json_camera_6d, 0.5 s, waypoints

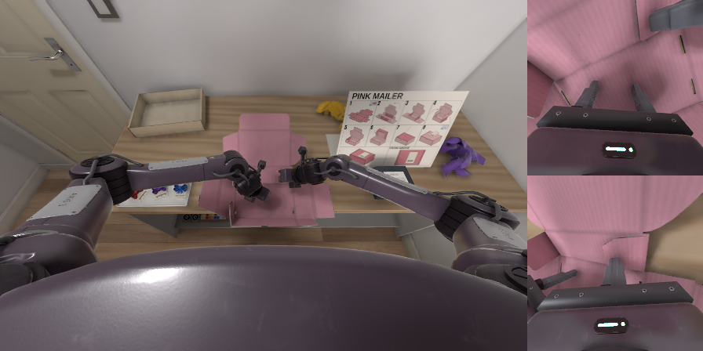R 75 11 768, -42 10 90, 91 0 42, 0. L -20 78 753, 14 27 95, 87 43 -25, 62. Base. Head 0 60. Camera 1552, 0 -50 -87
{"right": {"position": [0.075, 0.011, 0.768], "rotation": [-0.040, -0.994, 0.097, 0.908, 0.005, 0.419], "gripper": 0.000}, "left": {"position": [-0.020, 0.078, 0.753], "rotation": [0.472, -0.864, 0.175, 0.871, 0.425, -0.246], "gripper": 0.062}, "base": [0.000, 0.000, 0.000], "head": [0.001, 1.047]}

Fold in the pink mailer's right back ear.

{"right": {"position": [0.077, 0.001, 0.709], "rotation": [-0.040, -0.995, 0.090, 0.908, 0.001, 0.419], "gripper": 0.000}, "left": {"position": [-0.021, 0.086, 0.765], "rotation": [0.470, -0.864, 0.183, 0.873, 0.423, -0.244], "gripper": 0.062}, "base": [0.000, 0.000, 0.000], "head": [0.001, 1.046]}
